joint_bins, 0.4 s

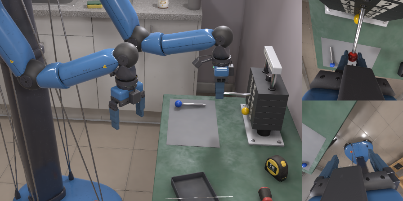R joints -36 20 94 0 -114 36, 458 57 1009, 0 0 -100, 0 -100 0, 94. L joints 26 24 83 -1 -104 16, 536 437 982, 3 3 -100, 66 -75 0, 28. Torso joints 802. Base. Camera 1255 -614 1716, -61 59 -52, 70 72 0

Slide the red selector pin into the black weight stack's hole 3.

128 128 128 128 128 128 255 129 134 119 128 131 127 0 128 128 128 128
